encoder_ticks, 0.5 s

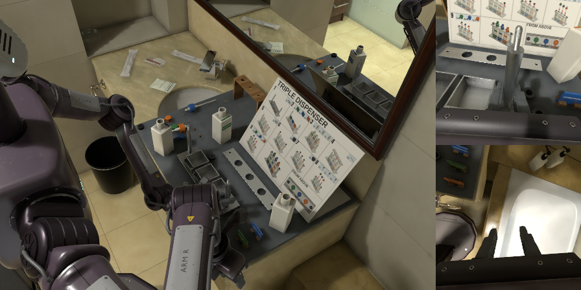R joints 140 73 -139 141 -84 -10 -47, 361 -324 253, 24 -20 -95, 31 -91 27, 40. L joints 53 11 -114 80 42 -74 -103, 543 -27 63, 88 7 -48, 8 -100 1, 16. Torso joints 787. Base. Camera 147 -609 1080, 35 58 -73, 86 -50 1
3641,2879,468,3648,1096,1937,1508,40,2648,2171,748,2959,2524,1212,878,16,787,0,0,2048

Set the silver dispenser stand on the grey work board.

3641,2879,468,3648,1095,1937,1508,40,2645,2172,754,2961,2520,1213,879,27,787,0,0,2048
